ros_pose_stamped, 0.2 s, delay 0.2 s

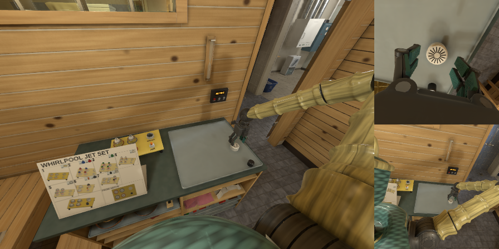R 563 -588 88, 1 1 -100, -9 -100 -1, 79. Base. Head -22 40. Camera 129 -33 754, 71 -28 -64, -37 -93 0
pose: {position: {x: 0.5630, y: -0.5882, z: 0.0876}, orientation: {x: -0.999, y: 0.047, z: -0.003, w: 0.003}}
gripper: {position: 0.0790}
base: {forward: 0.0000, left: 0.0000, turn_left: 0.000}
head: {pan: -0.379, tilt: 0.698}

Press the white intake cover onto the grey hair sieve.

pose: {position: {x: 0.5636, y: -0.5883, z: 0.0745}, orientation: {x: -0.999, y: 0.046, z: -0.003, w: 0.003}}
base: {forward: 0.0000, left: 0.0001, turn_left: 0.000}
head: {pan: -0.376, tilt: 0.698}
